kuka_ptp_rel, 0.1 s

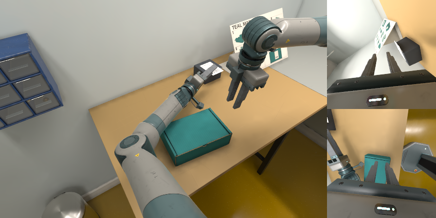R joints 92 28 -81 115 -90 97 -6, 542 -82 207, 11 1 -99, -99 -4 -11, 28. L joints 64 13 -81 63 18 17 -67, 816 -159 153, 46 -89 4, 38 16 -91, 38. Torso joints 738. Base. Camera 143 303 692, 68 -20 -71, -34 -94 -6

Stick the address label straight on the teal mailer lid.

L: PTP_REL {A1 -0.44, A2 -0.40, A3 0.39, A4 0.11, A5 1.47, A6 -1.88, A7 1.90}
L: GRIP(35.5)
